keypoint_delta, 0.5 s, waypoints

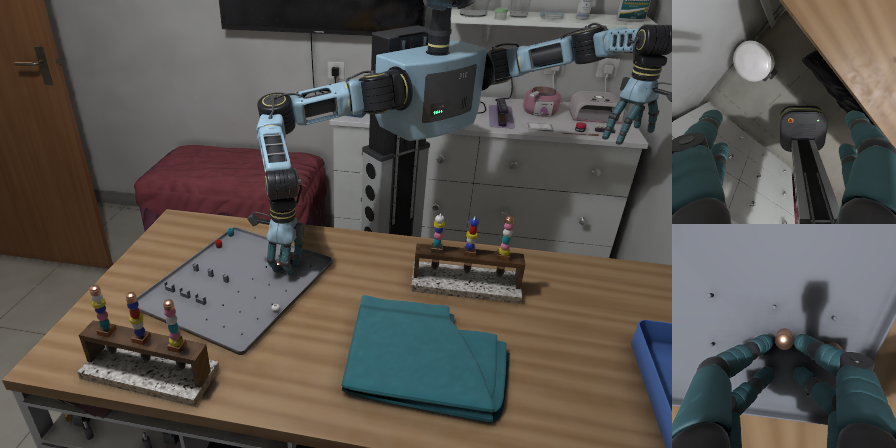R -127 788 1109, -1 100 0, 32 0 95, 19, tips 18 -18 132, 19 17 131, -19 17 131, -19 -17 131. L 726 518 1293, 0 100 0, -84 0 -55, 112, tips 19 66 131, 19 -66 131, -19 -66 131, -19 66 131. Base. Camera 1657, 0 52 86, 100 0 0

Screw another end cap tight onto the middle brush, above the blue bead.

R500501500506500519494500483t500512496i500484495m500485495r500515495 L500500500 B500500500
